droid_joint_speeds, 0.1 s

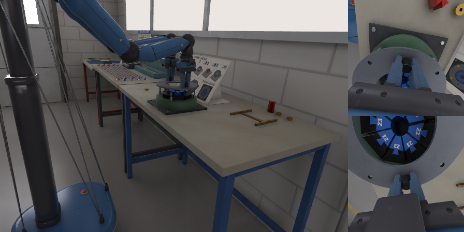R joints -7 37 69 0 -106 -86, 640 -151 150, 0 0 -100, 100 4 0, 20. L joints -18 41 62 0 -103 -69, 632 31 150, 0 -1 -100, 100 4 0, 19. Torso joints 805. Base. Camera 59 -1209 402, 42 84 -34, 90 -43 4

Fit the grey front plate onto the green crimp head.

[-0.04, 0.00, -0.11, -0.02, 0.11, 0.04, 0.90, 0.03, -0.01, -0.11, 0.00, 0.12, -0.03, 0.90, 0.000, 0.000, 0.000, 0.00]
